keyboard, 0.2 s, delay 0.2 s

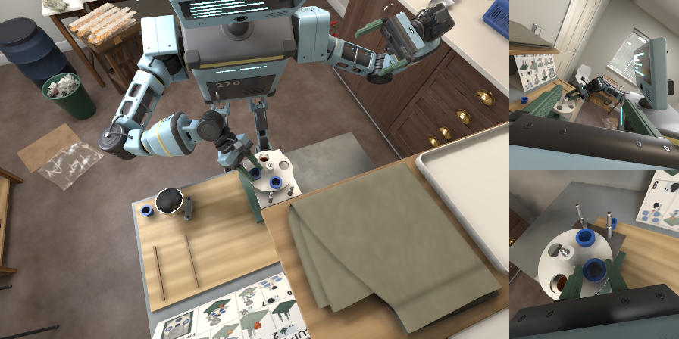R -3 717 364, 61 71 -37, -52 0 -86, 40. L 304 426 567, -88 7 -46, -46 -31 83, 110. Base. Camera 900, 0 89 46, 100 0 0

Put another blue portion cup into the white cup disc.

R> z10
